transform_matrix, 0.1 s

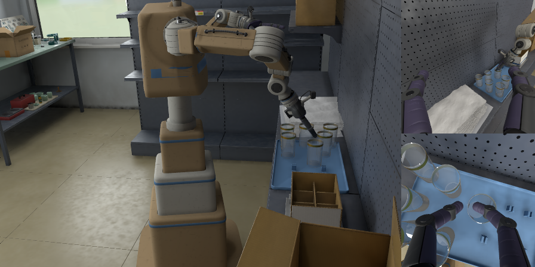R 485 -259 123, 55 -1 -83, -1 -100 0, 15, tips 0 -16 146, 0 15 147. L 420 205 425, 54 -83 -13, -84 -53 -11, 126, tips 0 75 146, 0 -74 147. Base. Camera 30 -1646 723, 3 92 -38, 100 -5 -5
right matrix: 0.833 -0.014 0.553 0.485 -0.012 -1.000 -0.006 -0.259 0.553 -0.002 -0.833 0.123; gripper: 0.015; thumb: 0.000 -0.016 0.146; index: 0.000 0.015 0.147
left matrix: -0.017 -0.842 0.540 0.420 -0.169 -0.530 -0.831 0.205 0.985 -0.106 -0.133 0.425; gripper: 0.126; thumb: 0.000 0.075 0.146; index: 0.000 -0.074 0.147
base: 0.000 0.000 0.000

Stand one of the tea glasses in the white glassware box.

right matrix: 0.833 -0.014 0.552 0.484 -0.013 -1.000 -0.006 -0.258 0.552 -0.002 -0.834 0.115; gripper: 0.007; thumb: 0.000 -0.011 0.146; index: 0.000 0.009 0.147
